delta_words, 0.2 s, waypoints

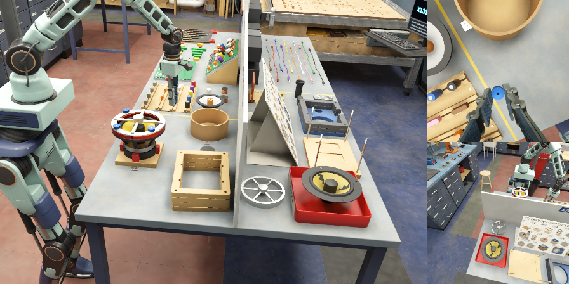R -138 735 1524, 1 100 1, -29 1 -96, 23. Base. Camera 831, 2 53 85, 100 -4 0

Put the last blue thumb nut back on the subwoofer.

R left 3 up 42 near 14 ccw 27 close 5 B500500500
